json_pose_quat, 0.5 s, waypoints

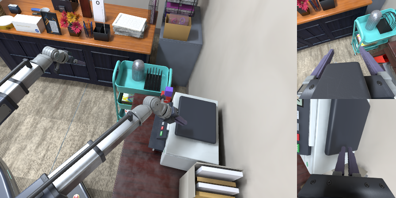R 885 -159 1059, 58 -45 -68, 53 -41 74, 7. L 643 547 1037, 54 35 -77, 54 -84 0, 80. Camera 431 -354 1867, 40 42 -82, 79 -61 8
{"right": {"position": [0.885, -0.159, 1.059], "rotation": [0.360, 0.822, 0.403, 0.178], "gripper": 0.007}, "left": {"position": [0.643, 0.547, 1.037], "rotation": [0.096, -0.901, -0.267, -0.328], "gripper": 0.080}}

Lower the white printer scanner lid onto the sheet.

{"right": {"position": [0.760, -0.179, 1.060], "rotation": [0.364, 0.820, 0.403, 0.181], "gripper": 0.070}}
